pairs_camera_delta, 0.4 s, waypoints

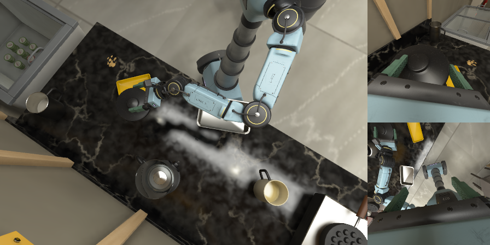R -2 -466 610, 1 21 98, -21 -96 21, 110. L -205 -101 948, -87 17 46, 5 -90 43, 102. Camera 1199, -1 -21 -98

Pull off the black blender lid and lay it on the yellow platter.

R: position x=+0 y=+0 z=+0 | L: position x=-29 y=-82 z=+118 rotation rx=+0.2 ry=+3.6 rz=+16.5 grip=-10
